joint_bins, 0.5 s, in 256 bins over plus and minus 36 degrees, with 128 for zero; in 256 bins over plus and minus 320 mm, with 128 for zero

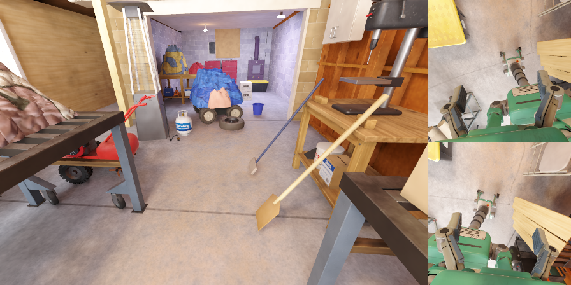R joints 162 6 34 57 -16 -111 26, 436 -187 1457, 0 0 -100, 0 -100 0, 116. L joints 161 4 33 52 -15 -114 25, 439 180 1470, 0 0 -100, 0 -100 0, 116. Torso joints 338. Base. Camera 2745 -410 1344, 89 14 -43, 15 -99 -2

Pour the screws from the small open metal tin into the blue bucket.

128 128 128 128 128 128 128 255 128 128 128 128 128 128 128 255 128 172 128 129
